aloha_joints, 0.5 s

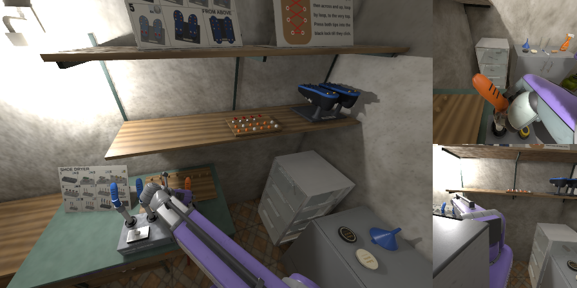R joints -54 89 72 138 103 -24, 489 339 247, 54 2 -84, -9 -99 -8, 19, tips 15 28 122, 24 63 123, 6 62 123, -7 29 64, -17 31 56. Torso joints 708. Base. Camera 42 176 922, 80 2 -60, 3 -100 0
[-0.936, 1.551, 0.072, 2.411, 1.799, -0.412, 0.21, 0.015, 0.028, 0.122, 0.024, 0.063, 0.123, 0.006, 0.062, 0.123, -0.007, 0.029, 0.064, -0.017, 0.031, 0.056, 0.708, 0.000, 0.000, 0.000]

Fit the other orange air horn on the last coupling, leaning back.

[-0.921, 1.563, 0.043, 2.410, 1.664, -0.661, 0.05, 0.017, 0.042, 0.118, 0.023, 0.058, 0.122, 0.006, 0.058, 0.121, -0.008, 0.029, 0.064, -0.017, 0.031, 0.057, 0.708, 0.000, 0.000, 0.000]
